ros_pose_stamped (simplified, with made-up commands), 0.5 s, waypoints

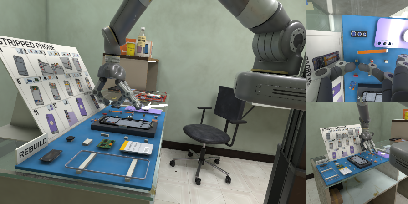R 633 73 42, 0 0 -100, -97 -26 0, 6, tips 0 -16 158, 30 118 163, 0 13 160, -30 124 157. Base. Camera 192 749 240, 34 -92 -21, -93 -37 10
pose: {position: {x: 0.6333, y: 0.0729, z: 0.0421}, orientation: {x: 0.793, y: -0.609, z: -0.002, w: 0.001}}
gripper: {position: 0.0062}
thumb: {thumb_x: 0.0000, thumb_y: -0.0160, thumb_z: 0.1580}
index: {index_x: 0.0303, index_y: 0.1182, index_z: 0.1626}
middle: {middle_x: 0.0000, middle_y: 0.0135, middle_z: 0.1599}
ring: {ring_x: -0.0303, ring_y: 0.1244, ring_z: 0.1570}
base: {forward: 0.0000, left: 0.0000, turn_left: 0.000}

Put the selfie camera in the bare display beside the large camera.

pose: {position: {x: 0.6339, y: 0.0736, z: 0.0221}, orientation: {x: 0.793, y: -0.609, z: 0.001, w: -0.004}}
gripper: {position: 0.0060}
thumb: {thumb_x: 0.0000, thumb_y: -0.0158, thumb_z: 0.1580}
index: {index_x: 0.0303, index_y: 0.1244, index_z: 0.1565}
middle: {middle_x: 0.0000, middle_y: 0.0139, middle_z: 0.1600}
ring: {ring_x: -0.0303, ring_y: 0.1243, ring_z: 0.1571}
